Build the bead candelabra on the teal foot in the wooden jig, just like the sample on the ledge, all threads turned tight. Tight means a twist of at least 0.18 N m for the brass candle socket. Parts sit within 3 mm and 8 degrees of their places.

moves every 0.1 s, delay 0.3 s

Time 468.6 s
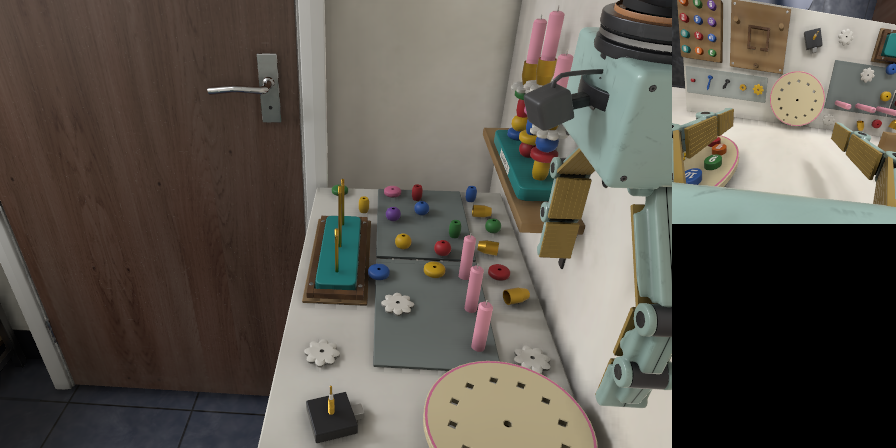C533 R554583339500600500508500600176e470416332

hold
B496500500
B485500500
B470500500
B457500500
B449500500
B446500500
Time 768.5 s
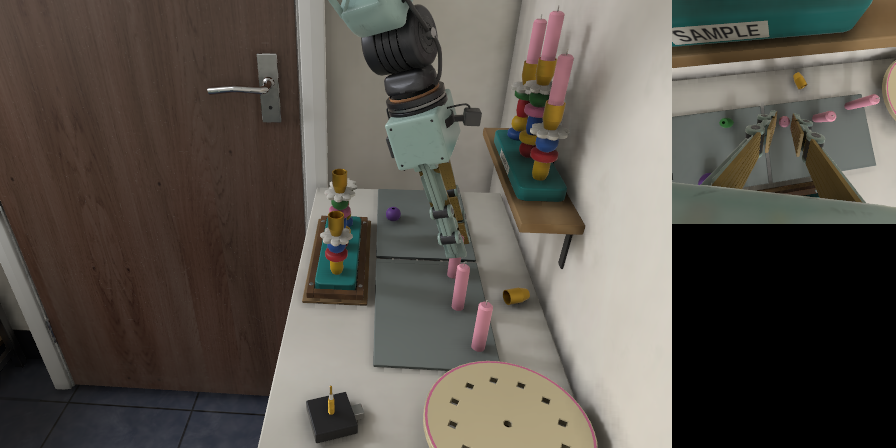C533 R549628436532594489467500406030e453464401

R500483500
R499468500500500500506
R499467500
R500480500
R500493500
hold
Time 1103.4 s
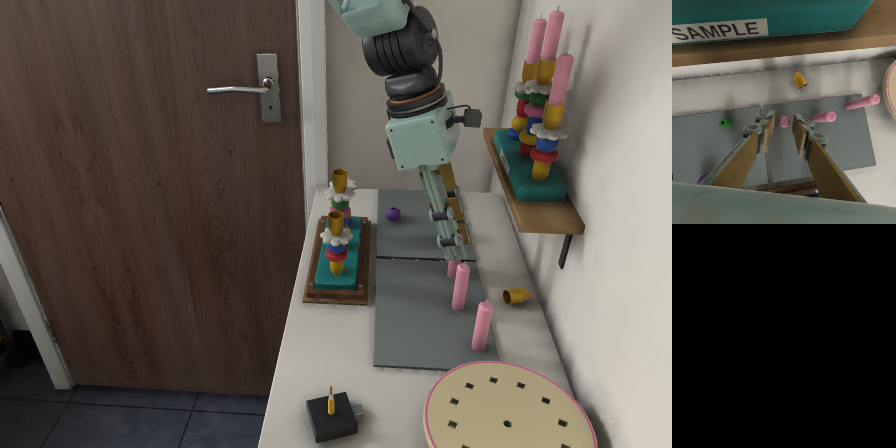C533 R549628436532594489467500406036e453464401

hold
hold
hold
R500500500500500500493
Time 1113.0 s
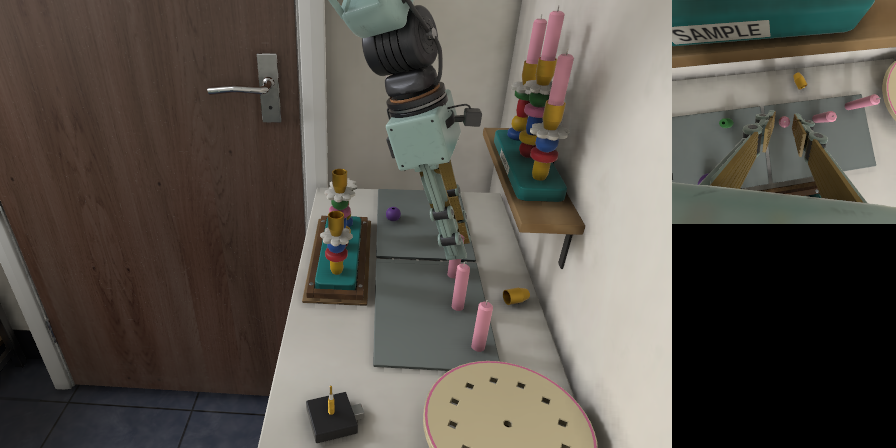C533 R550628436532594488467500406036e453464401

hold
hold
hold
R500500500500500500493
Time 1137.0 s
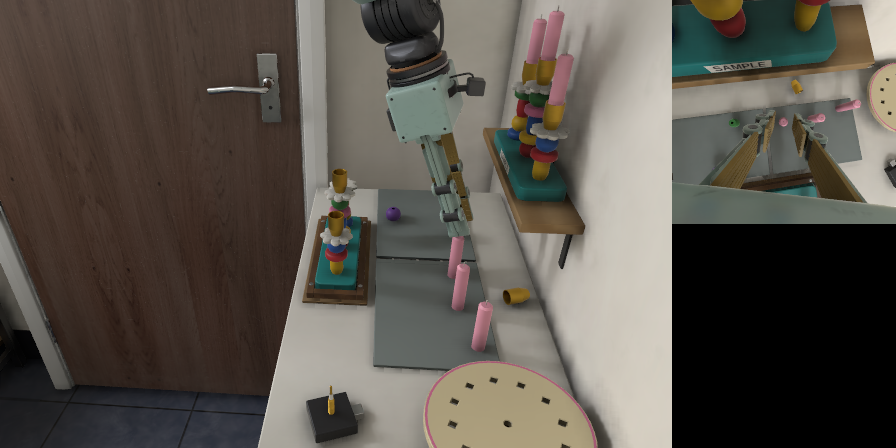C533 R549615436532594489467500406036e449456399

hold
R501516500
R501530500
R501533500
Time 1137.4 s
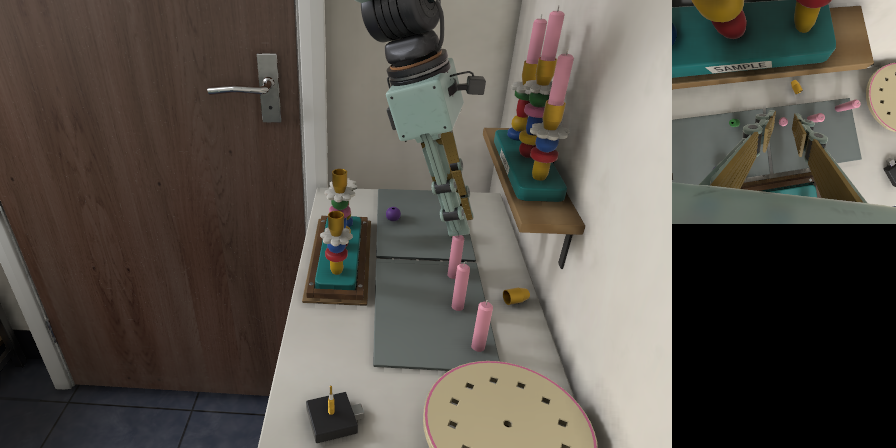C533 R549616436532594489467500406036e449456399

R499522499
R500510500
hold
hold
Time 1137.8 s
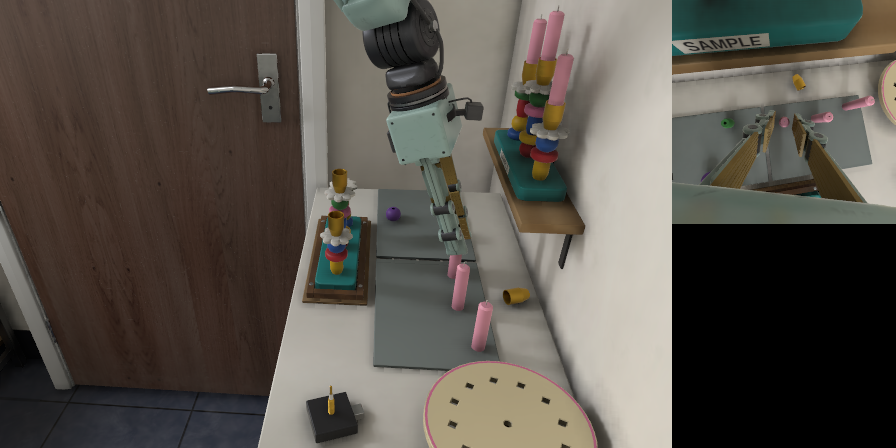C533 R550627436532594488467500406036e452463401

R499499500500500500478
hold
hold
hold
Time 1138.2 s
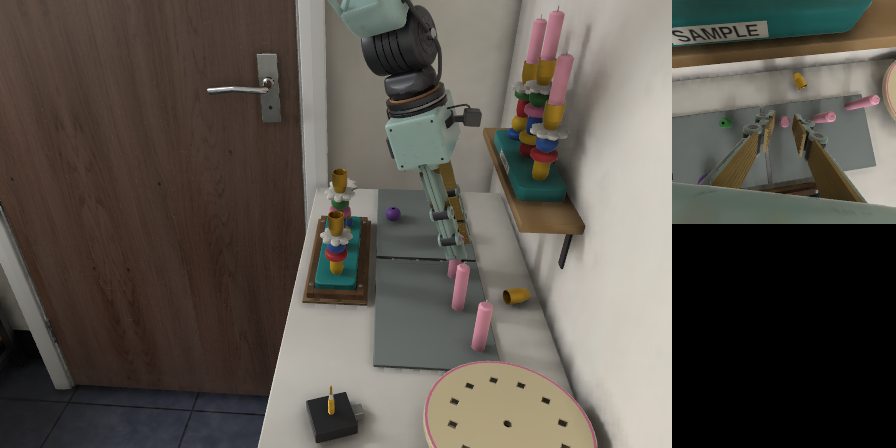C533 R549628436532594488467500406034e453464401

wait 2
R500500499500500500493
R500500500500500500504
hold
R500500500
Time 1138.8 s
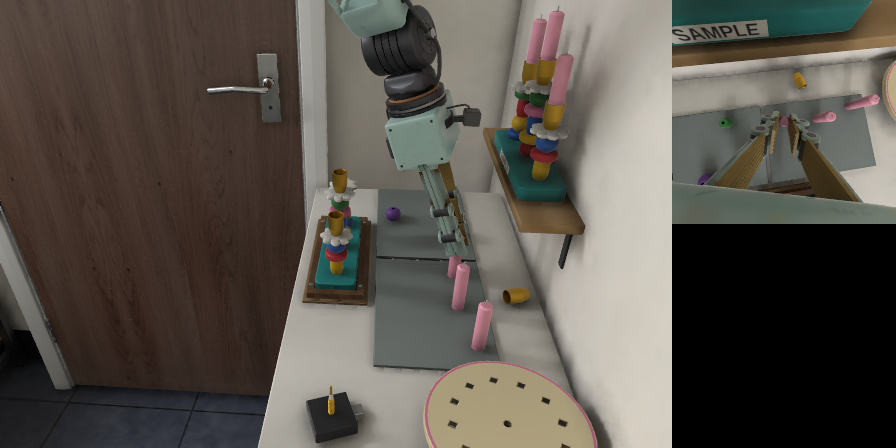C533 R549628436532594488467500406018e453464401

hold
hold
hold
R500491500
R500484500
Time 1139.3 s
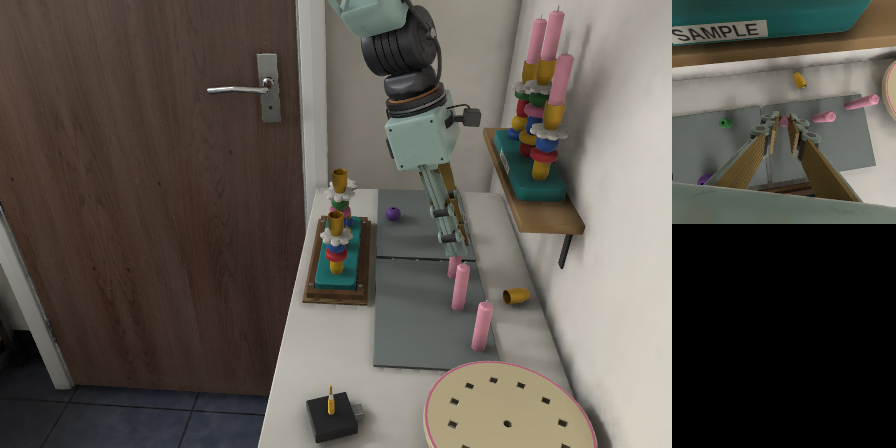C533 R549628436532594488467500406018e453464401

R500490500
R500504501
R501512501
R500510501
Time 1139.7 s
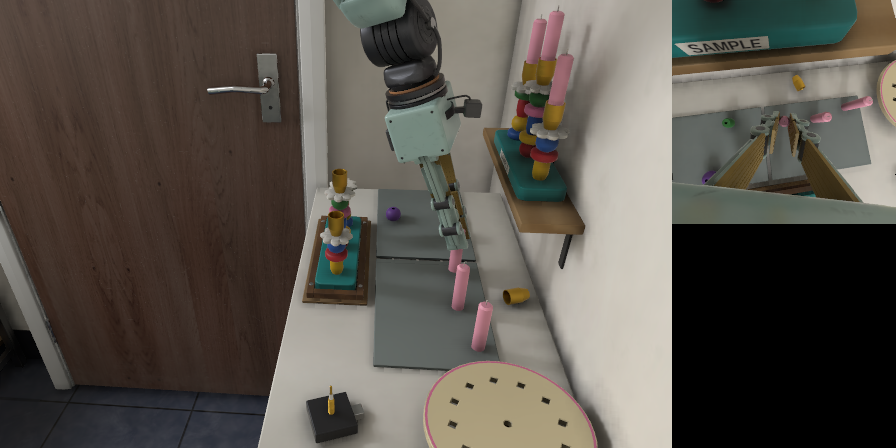C533 R549624436532594489467500406018e451461400

R500506500
hold
hold
hold
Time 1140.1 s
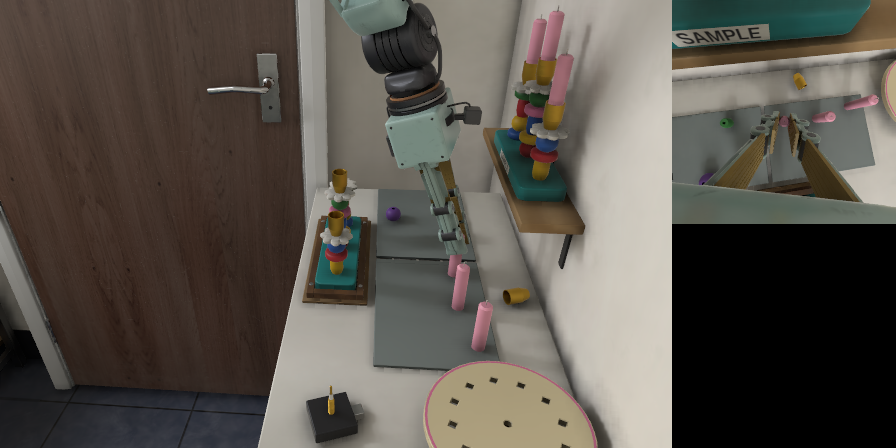C533 R550628436532594488467500406018e453464401

R500501500500500500511
hold
hold
hold
hold
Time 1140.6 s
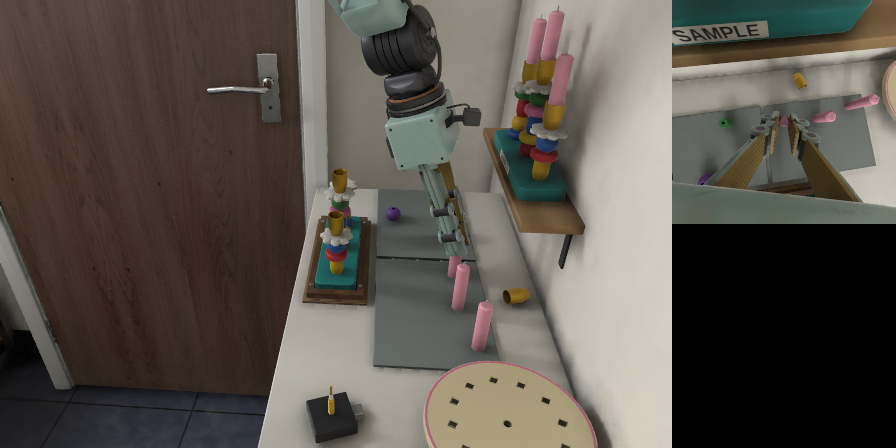C533 R549628436532594489467500406019e453464401

hold
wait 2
R500483500
R500467500500500500506
R499466500
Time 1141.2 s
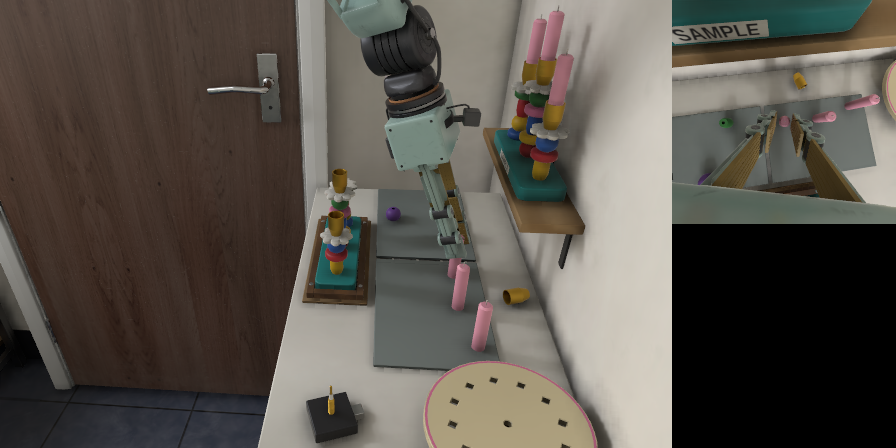C533 R549628436533594489467500406030e453464401

R500481500
R500494500
R500497500
hold
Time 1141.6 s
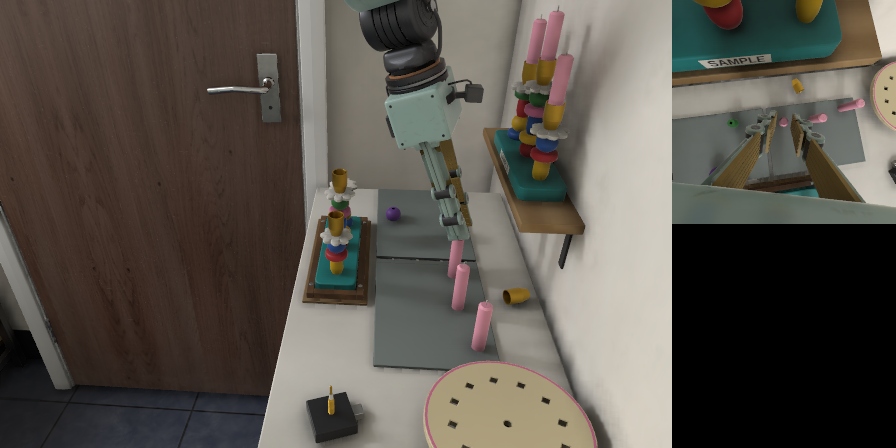C533 R549617436533594489467500406036e449457399

hold
hold
hold
R501515500
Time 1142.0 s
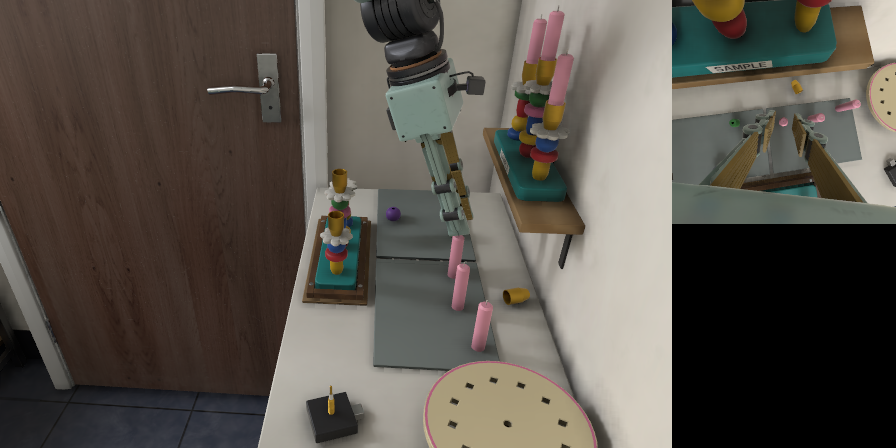C533 R549616436532594489467500406036e449456399

R501529500
R501533500
R500523499500500500500
R500510500
hold
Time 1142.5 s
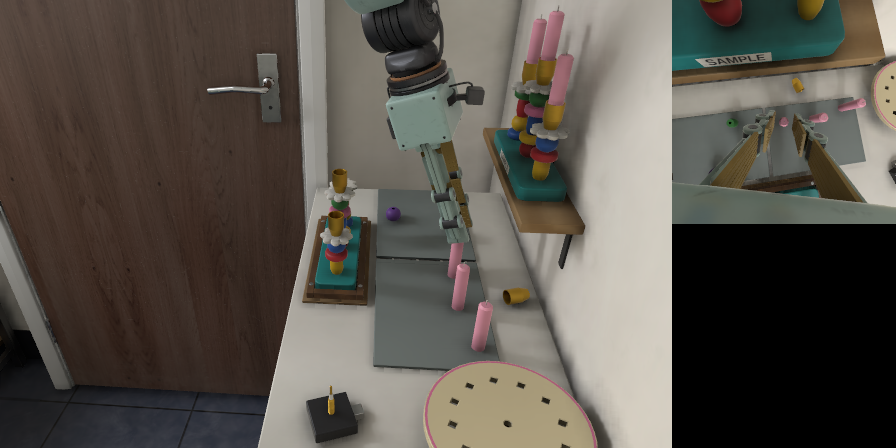C533 R550624436532594488467500406036e452462401

hold
R500499500500500500478
hold
hold
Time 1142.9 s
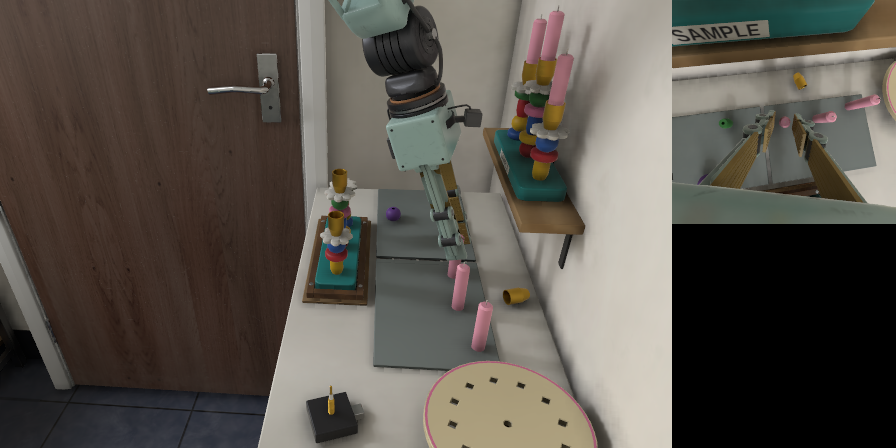C533 R550628436532594488467500406036e453464401

hold
hold
hold
hold
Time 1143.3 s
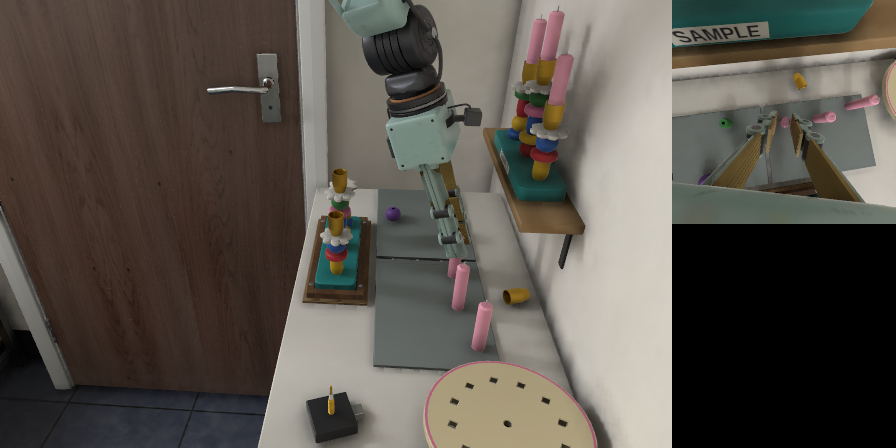C533 R550628436532594488467500406019e453464401

R500500499500500500493
R500500499500500500504
hold
hold
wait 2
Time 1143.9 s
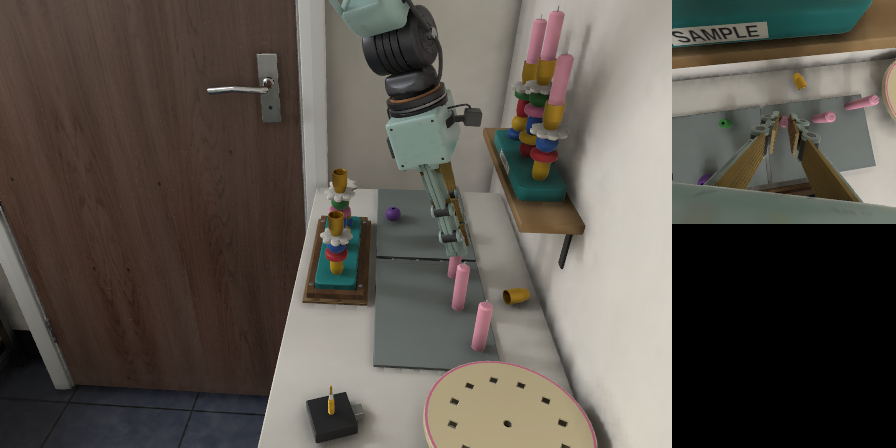C533 R550628436532594488467500406018e453464401

R500491501
R500484501
R499490500
R500504500
R501512500
R500510500
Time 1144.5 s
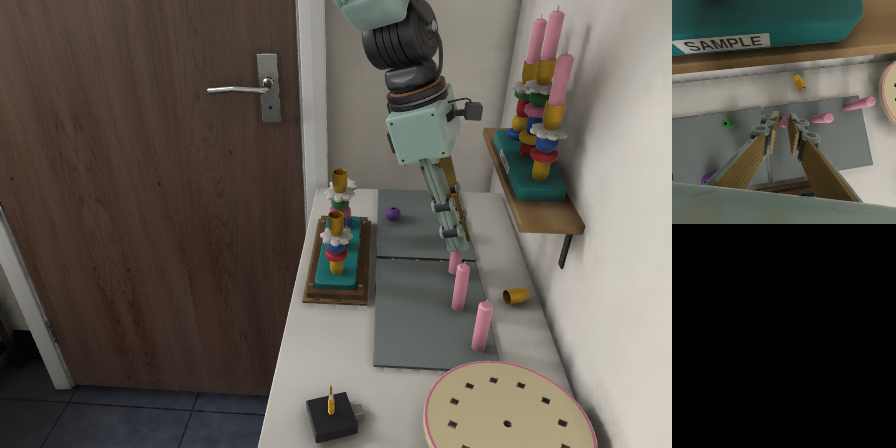C533 R549624436532594488467500406018e451461401

R500506500
hold
hold
hold
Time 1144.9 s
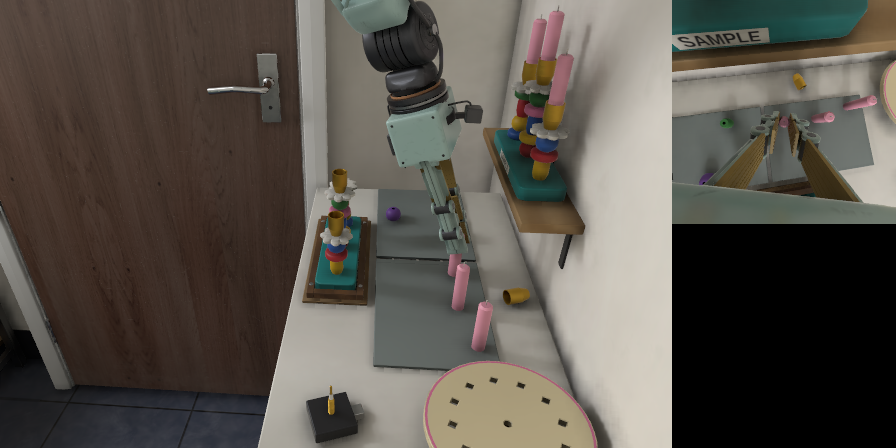C533 R550628436532594488467500406018e453464401

hold
R500500500500500500511
hold
hold
hold
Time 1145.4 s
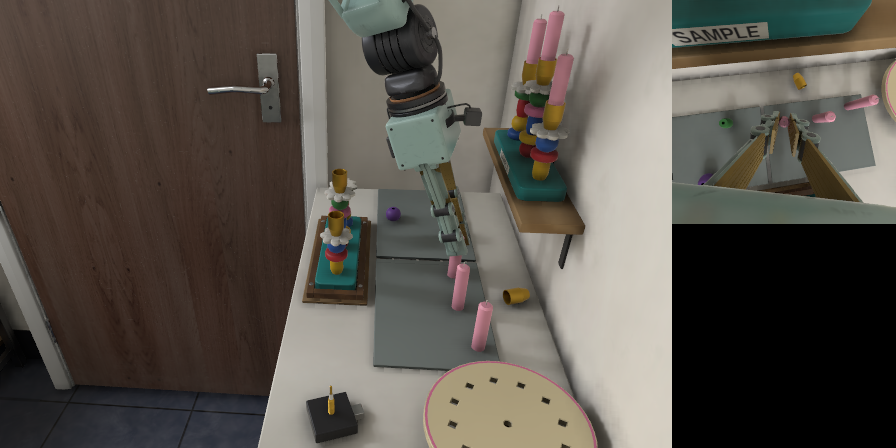C533 R550628436532594488467500406019e453464401

hold
hold
R500484500
R500468500500500500506
R499467500
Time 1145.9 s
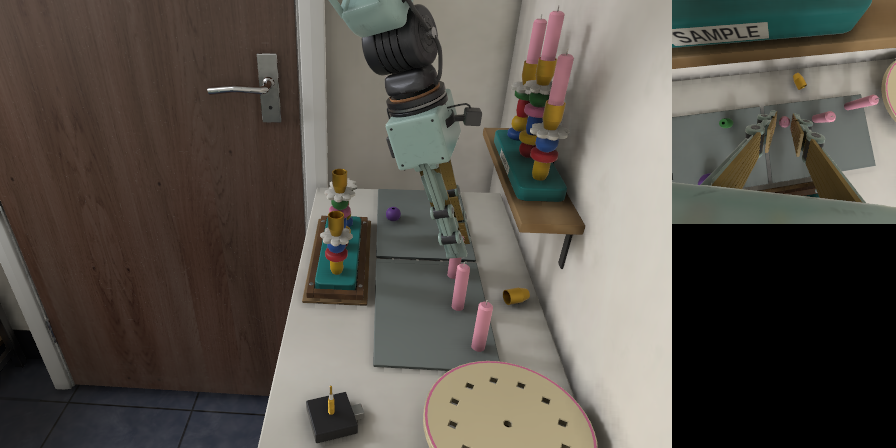C533 R550628436532594488467500406030e453464401

R499480501
R499494500
R500497500
hold
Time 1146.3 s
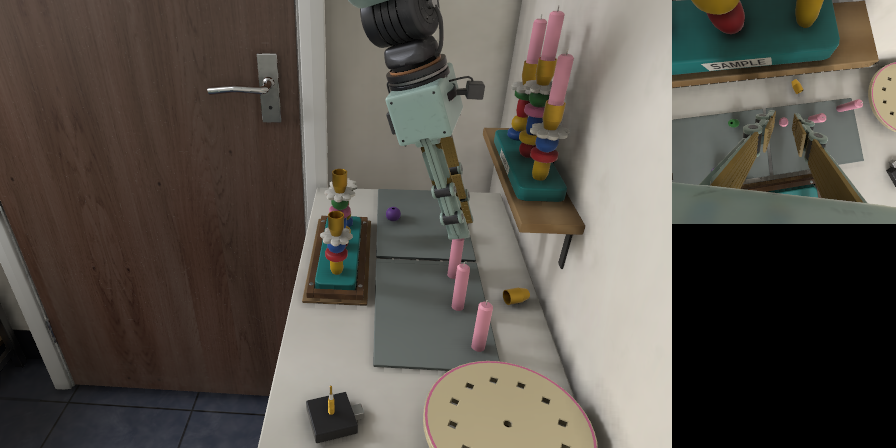C533 R549617436532594489467500406036e449457399

hold
hold
hold
R500515500
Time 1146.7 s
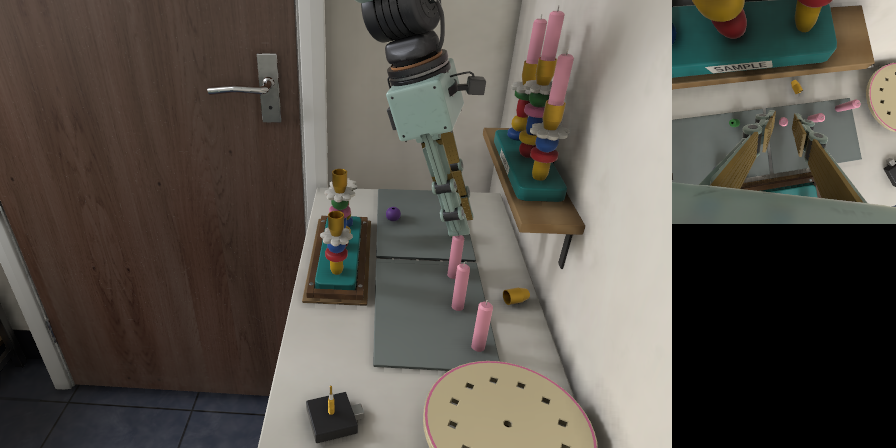C533 R549616436532594488467500406036e449457399

R500530500
R501533500
R500522499
R500509499
hold
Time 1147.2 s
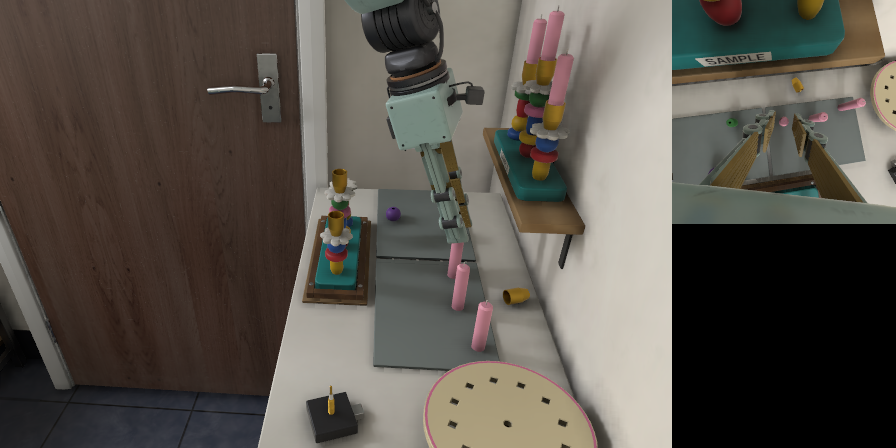C533 R549624436532594488467499406036e452462401

hold
R499500500501500500478
hold
R500500500
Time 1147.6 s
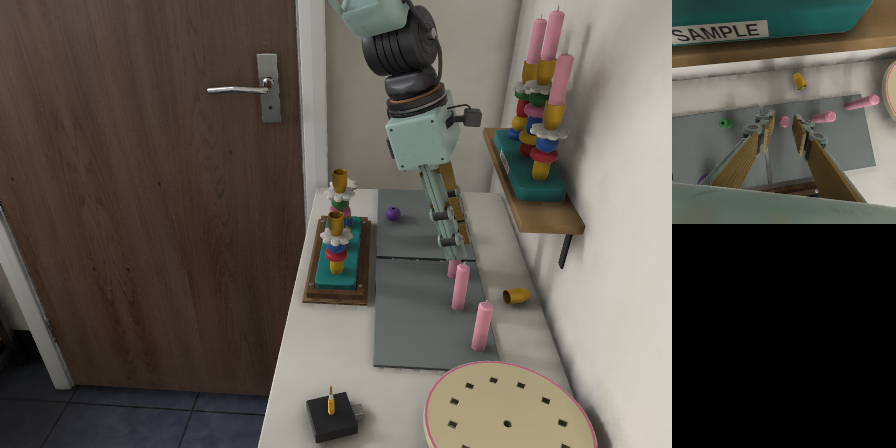C533 R550628436532594488467500406036e453464401

hold
hold
hold
R500500500500500500493
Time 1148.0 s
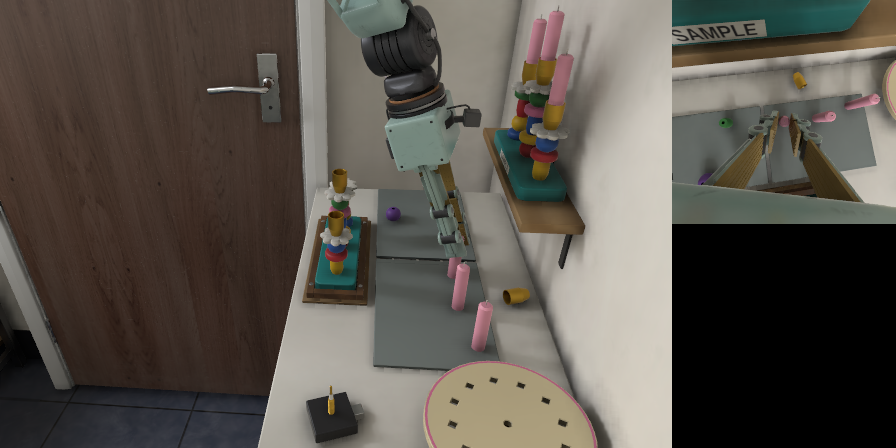C533 R549628436532594489467500406019e453464401

R500500500500500500504
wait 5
R500491500
R500484500
R499490500
R500504500
R501512500499500500500
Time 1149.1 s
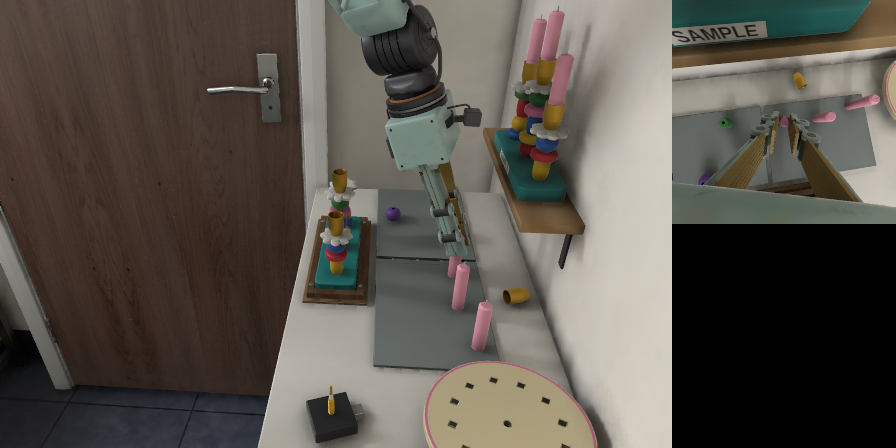C533 R550626436533594489467501406018e452461400

R500510501
R500506501
hold
hold
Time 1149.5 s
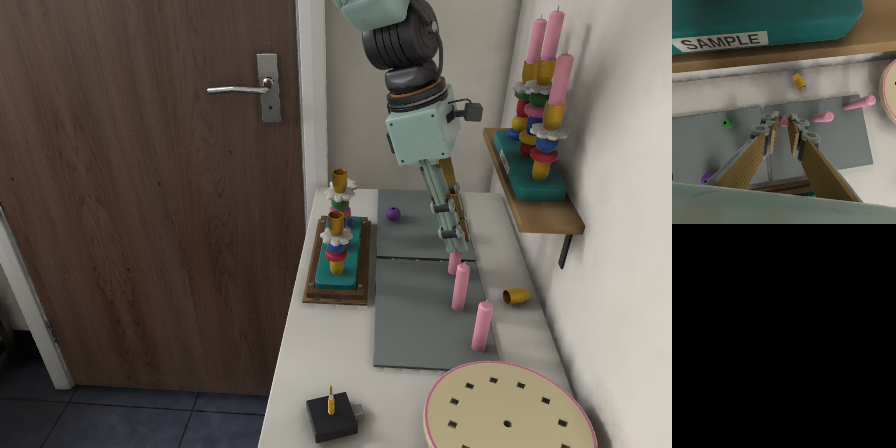C533 R549627436532594488467500406018e453464401

hold
R500500500500500500511
R500500500
hold
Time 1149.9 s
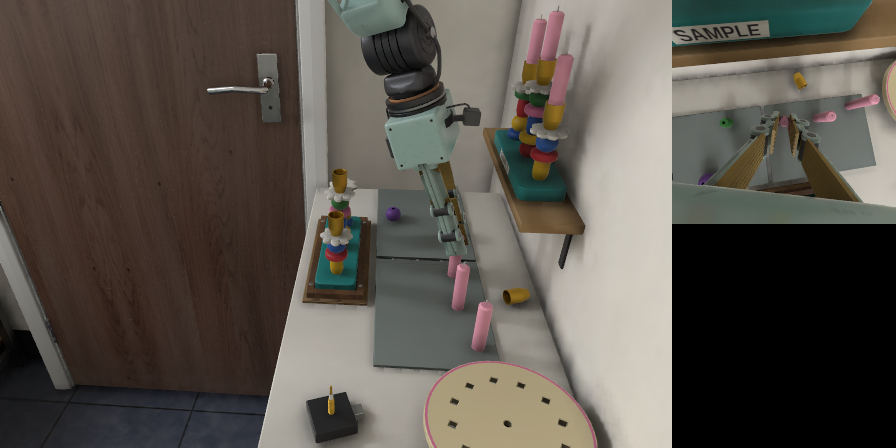C533 R549628436532594488467500406018e453464401

hold
hold
hold
hold
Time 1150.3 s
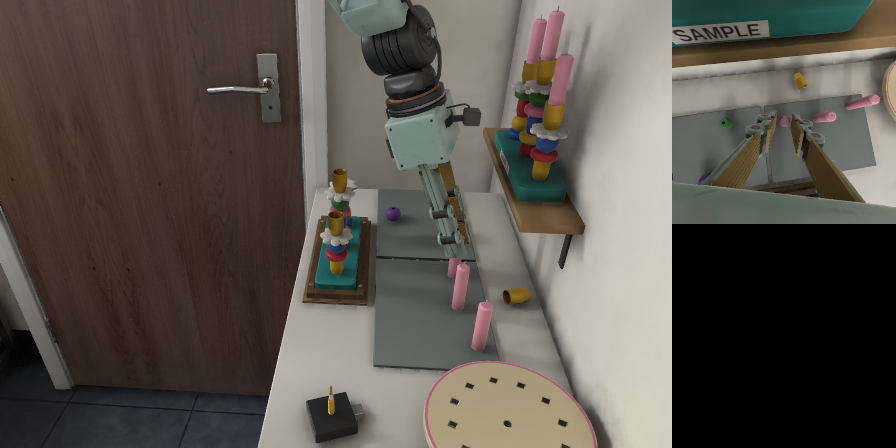C533 R549628436532594488467500406030e453464401

hold
hold
hold
hold
R500483500
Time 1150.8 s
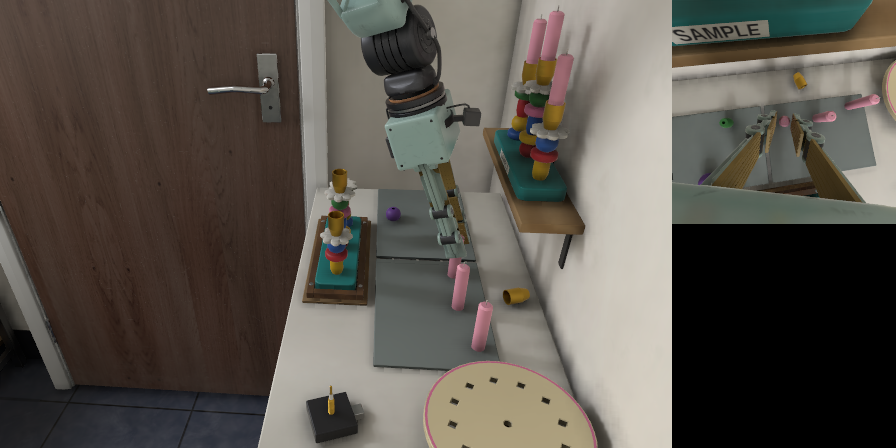C533 R549628436532594488467500406030e453464401

R500468500500500500506
R499467500
R500481500
R500493499
hold
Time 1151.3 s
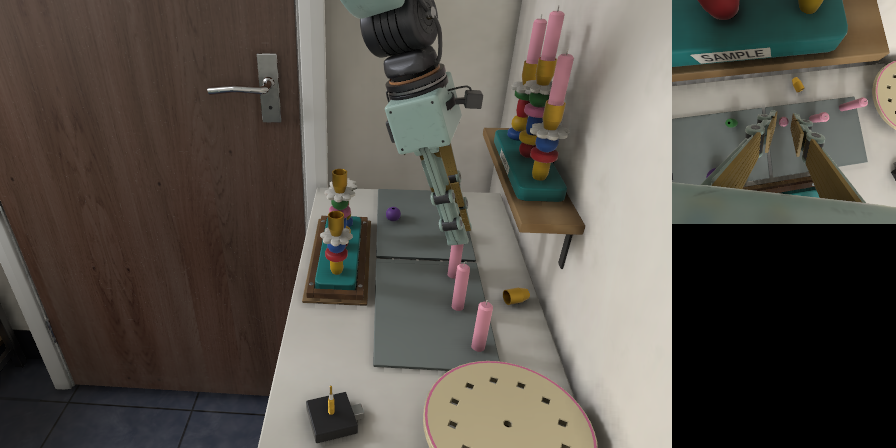C533 R549618436533594489467500406030e449457399

hold
hold
hold
hold
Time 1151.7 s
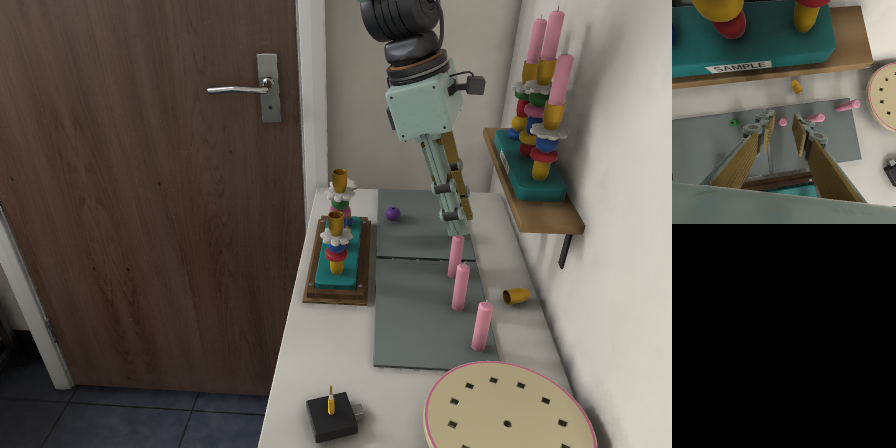C533 R549616436532594488467500406036e449456399

R501515500
R501529500
R501533501
R500522500
R500510500
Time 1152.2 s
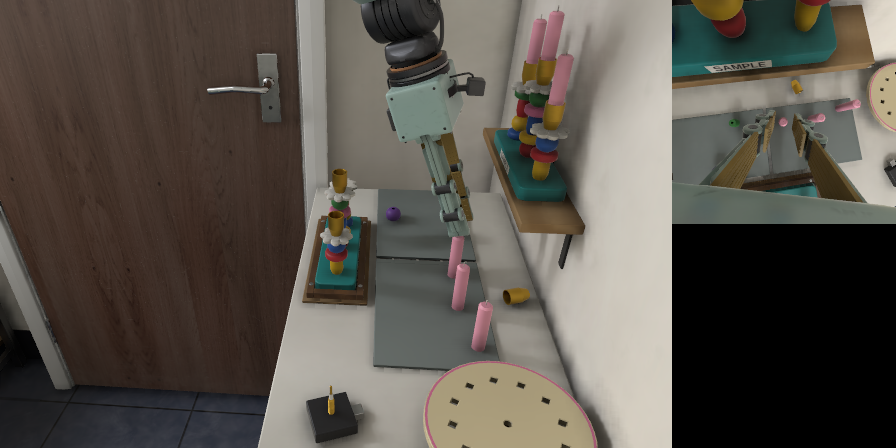C533 R549620436532594488467500406036e451460400

hold
hold
R500499500500500500478
hold
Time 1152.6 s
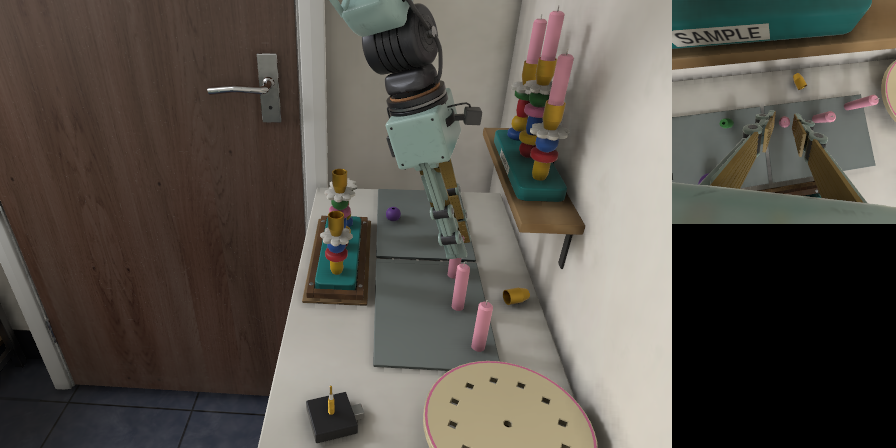C533 R550628436532594488467500406036e453464401

hold
hold
hold
hold
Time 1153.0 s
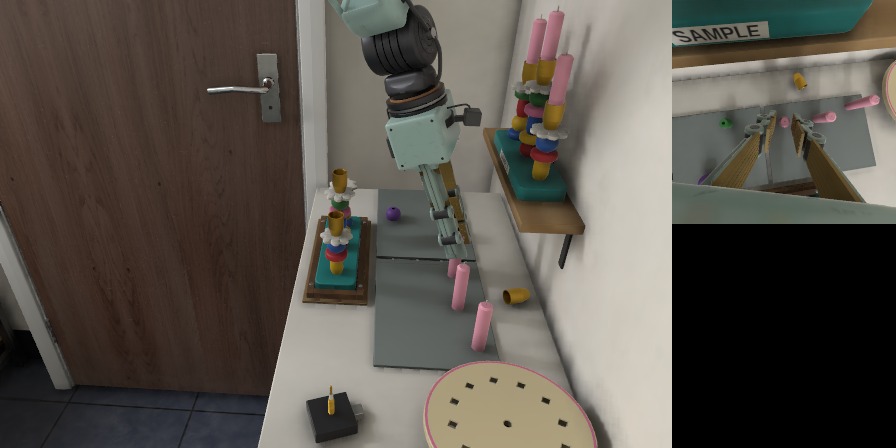C533 R550628436532594488467500406019e453464401

R500500500500500500493
R500500500500500500504
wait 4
R500491500
R500484500
R499490500
R500504500
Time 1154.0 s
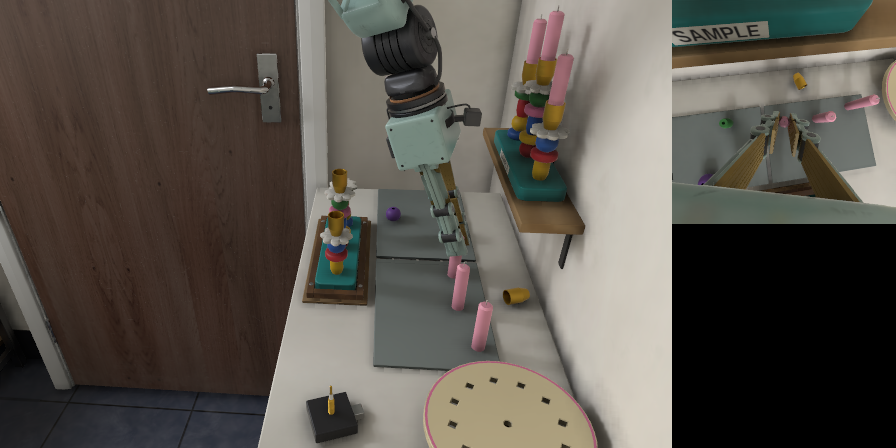C533 R550627436533594488467500406018e452463401

R501512500
R500510500
hold
R500502500
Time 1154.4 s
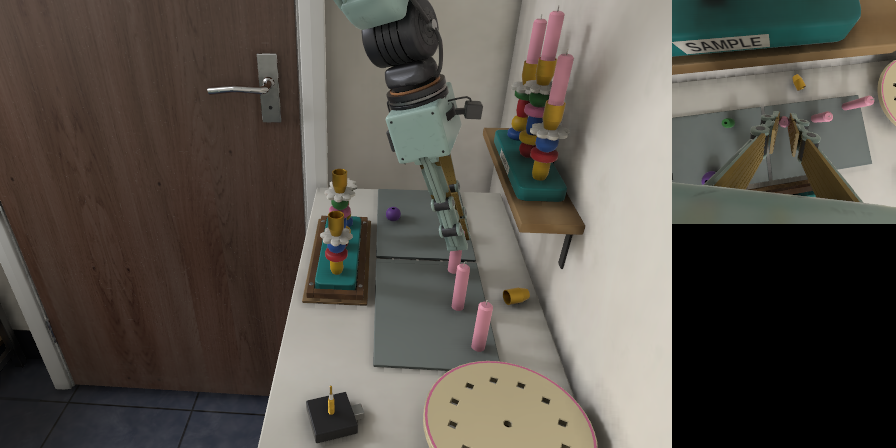C533 R550626436532594488467500406018e452463401

hold
hold
R500500500500500500511
hold
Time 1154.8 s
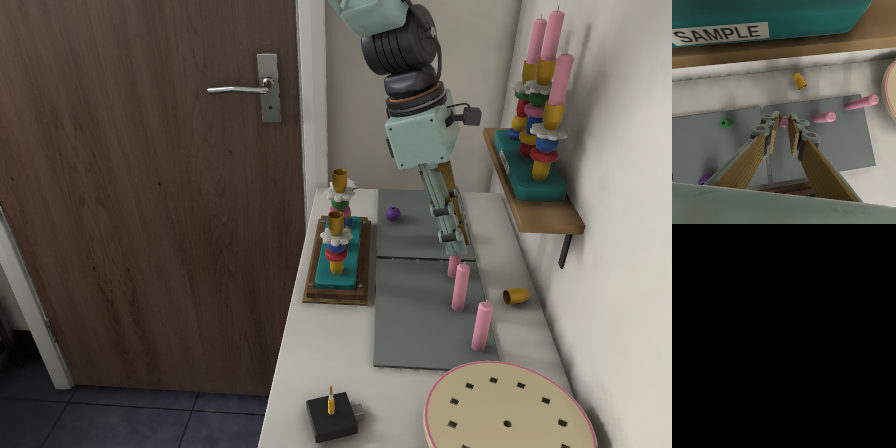C533 R550628436532594488467500406018e453464401

hold
hold
hold
hold
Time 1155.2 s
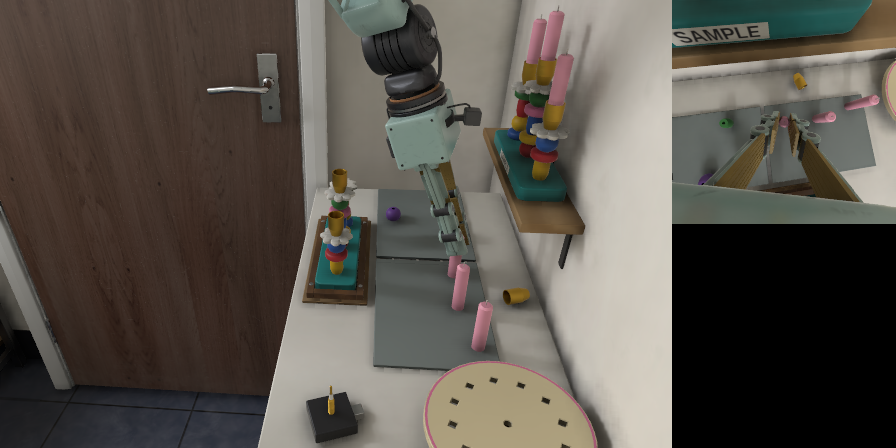C533 R550628436532594488467500406029e453464401

hold
hold
R500484500
R499468500500500500506
R498467500
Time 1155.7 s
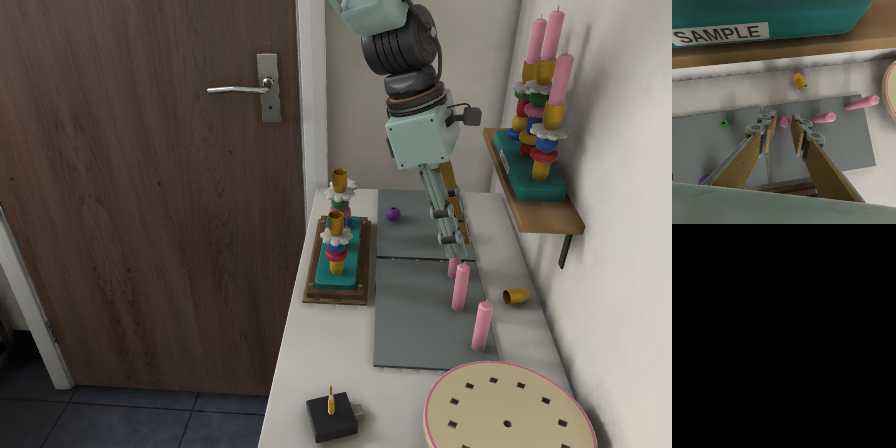C533 R550628436532594488467500406030e453464401

R500481500500500501500
R500494500
R500497500
hold
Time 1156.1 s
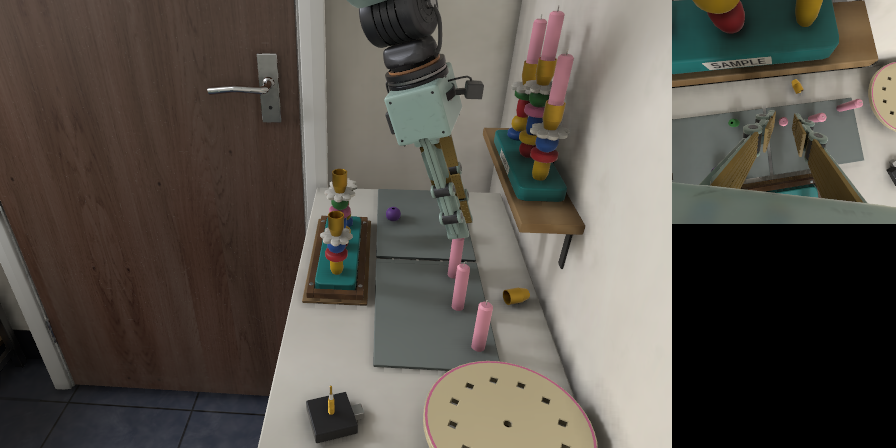C533 R549617436532594489467500406036e449457399

hold
hold
hold
R500515500
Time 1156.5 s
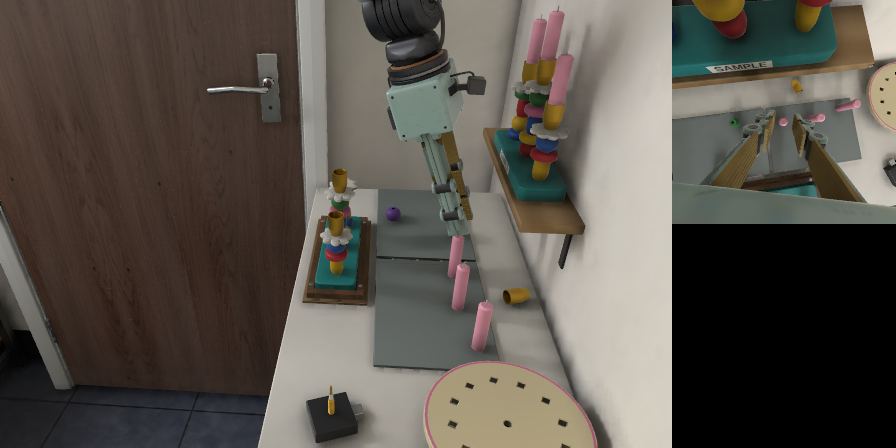C533 R549616436532594488467500406036e449457399

R501530500
R501533500
R500522499
R499509500
R500505500
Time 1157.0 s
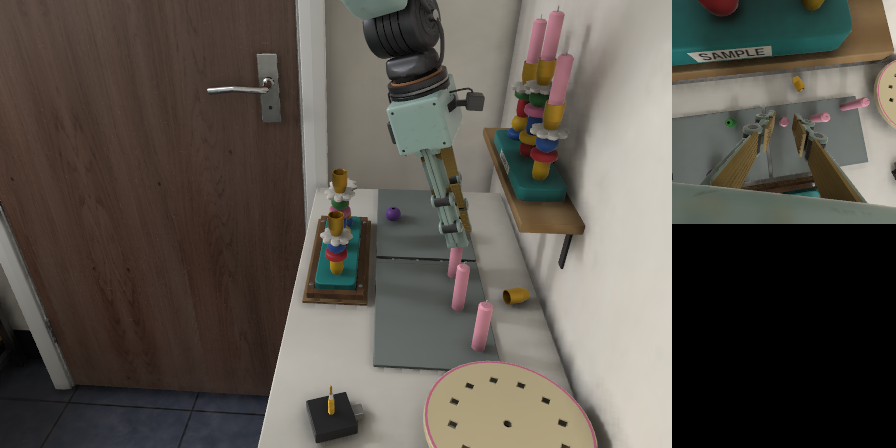C533 R550626436531594488467499406036e452463401

hold
R500499500500500500478
hold
hold
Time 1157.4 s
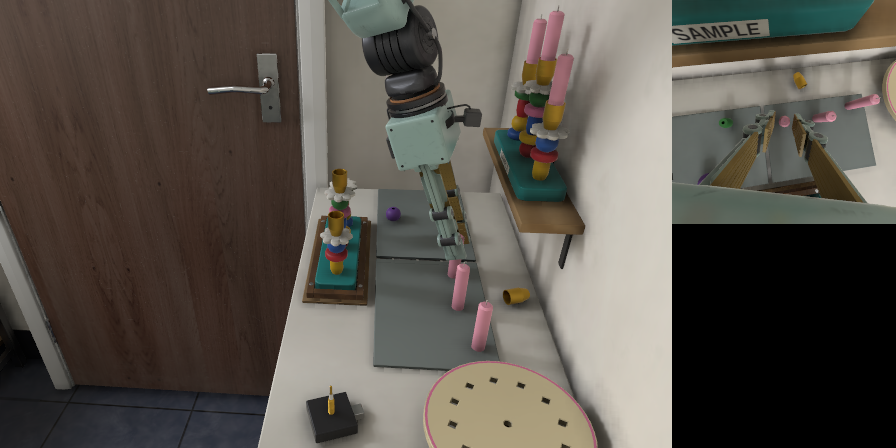C533 R549628436532594488467500406036e453464401

hold
hold
hold
hold
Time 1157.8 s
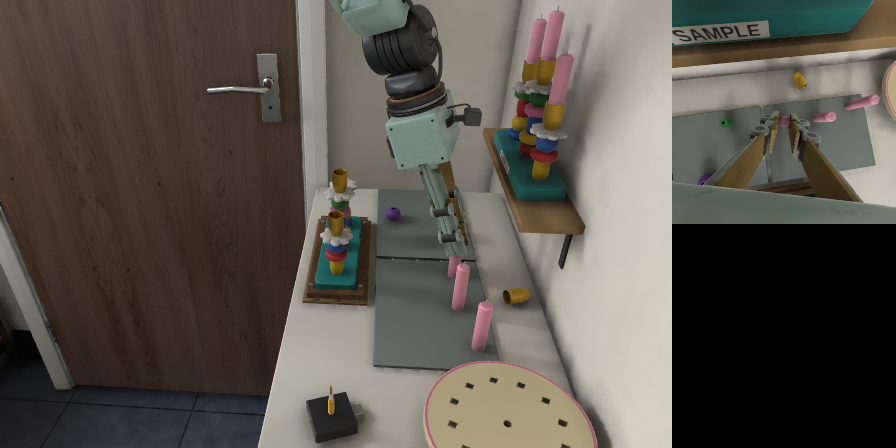C533 R549628436532594488467500406018e453464401

R500500500500500500493
R500500500500500500504
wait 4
R500491500
R500484500
R499490500
R500504500
R501512500500500500500
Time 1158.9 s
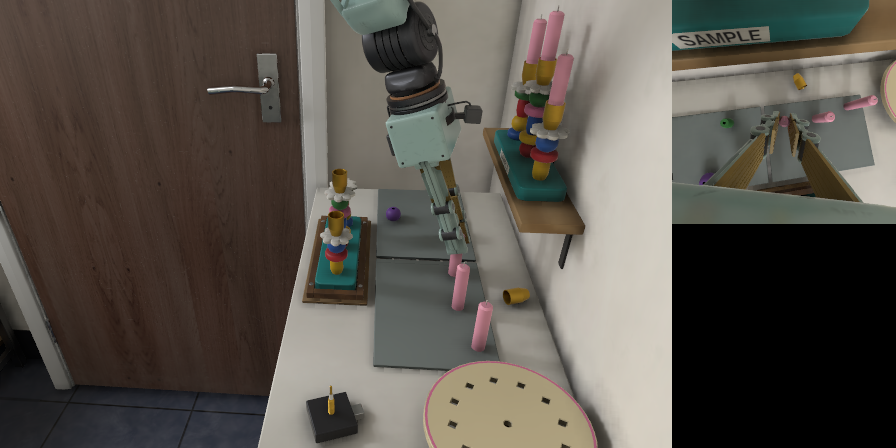C533 R549624436532594488467500406018e452462401

R500510500
R500506500
hold
hold
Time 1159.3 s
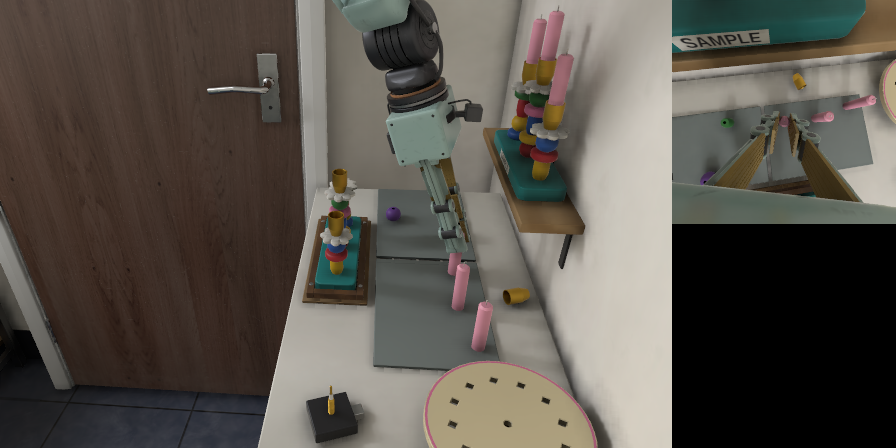C533 R549627436532594488467500406018e453463401

hold
R500501500500500500511
hold
hold
hold
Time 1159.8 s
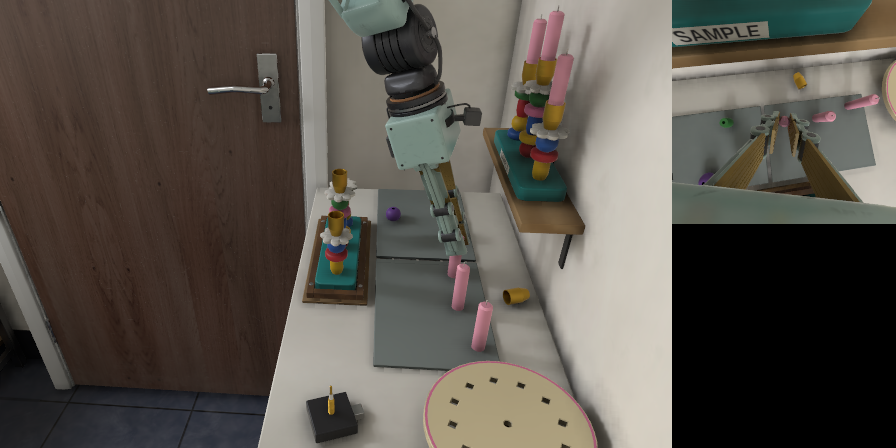C533 R549628436532594489467500406018e453464401

hold
hold
R500483500
R500467500500500500506
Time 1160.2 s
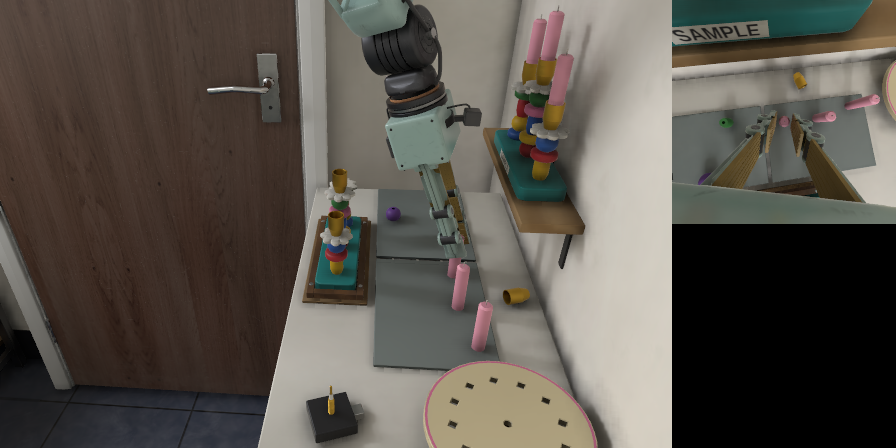C533 R549628436532594489467500406030e453464401

R499466500
R500481500
R500494499
hold
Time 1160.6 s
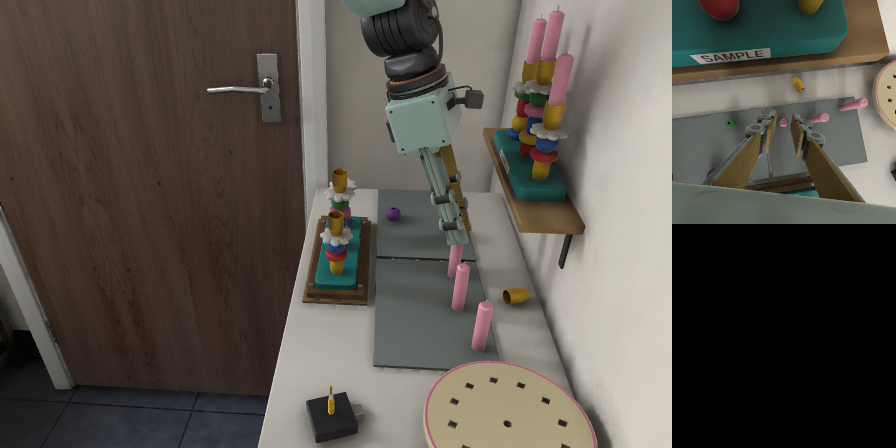C533 R549617436533594489467500406034e449457399

hold
hold
hold
hold
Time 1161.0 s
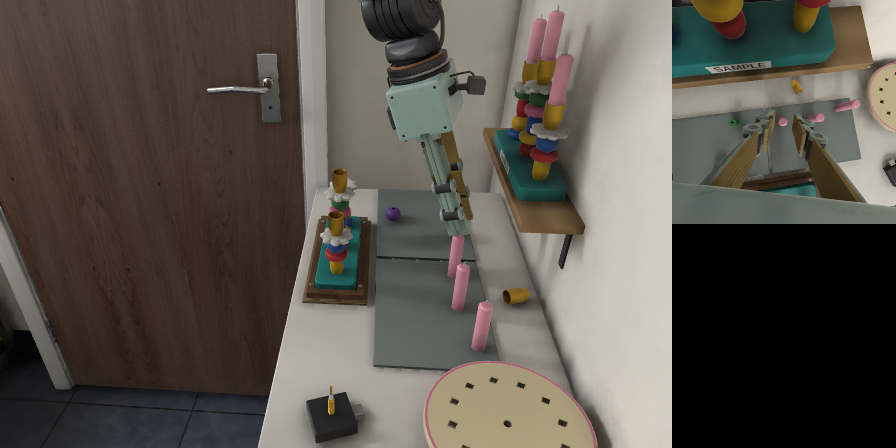C533 R549616436532594489467500406036e449456399

R501515501
R501529501
R501533501
R499523500
R500510500
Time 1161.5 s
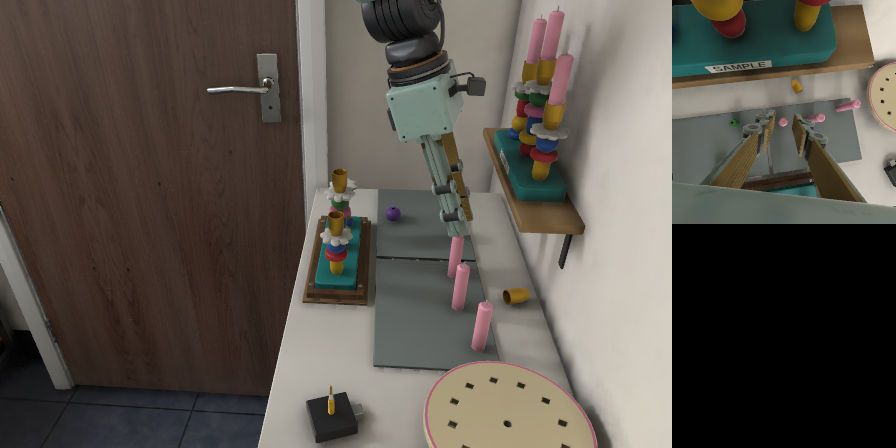C533 R550622436532594489467500406036e451460400

R500504500
hold
R499500500500500500478
hold
